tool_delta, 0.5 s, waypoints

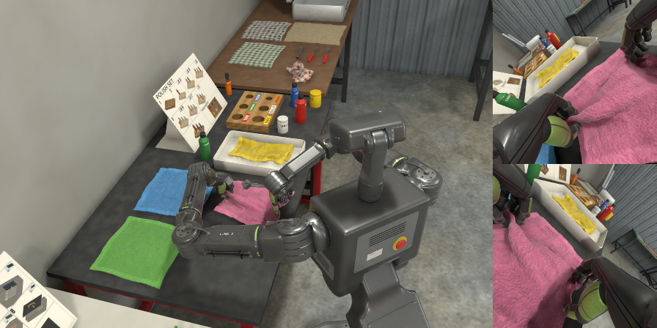R 41 1180 1261, 3 100 -1, 16 0 99, 47, tips 15 17 124, 21 81 124, 4 78 126, -12 76 122, -27 78 109. L -150 1191 1333, 5 100 -1, -46 2 -89, 0, tips 18 -47 121, 22 -62 125, 4 -60 123, -13 -58 122, -28 -60 109. Base. Camera 1206, -4 61 79, 100 6 0

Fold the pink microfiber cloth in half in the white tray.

R504502504496501500495t500501500i499496501m500496499r500500500l500500500 L500502505499500500500t502478488i498518493m500503499r500500500l500500500 B500500500
